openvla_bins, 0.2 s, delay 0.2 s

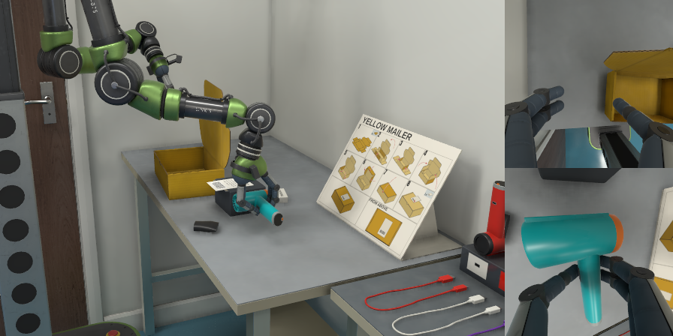R 27 99 1479, 31 85 43, 86 -44 27, 21, tips 0 -20 144, 12 18 146, -12 18 146. L -274 -242 1995, 34 88 34, 30 24 -92, 70, tips 0 44 144, 12 -43 145, -12 -43 145. Base. Camera 1429, 0 -95 -31

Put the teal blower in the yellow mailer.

117 103 132 128 129 128 13 128 128 128 128 128 128 128 128 128 128 128 128 128 128 128 141 128 128 128 128 128 128 128 128 128 128 128 128
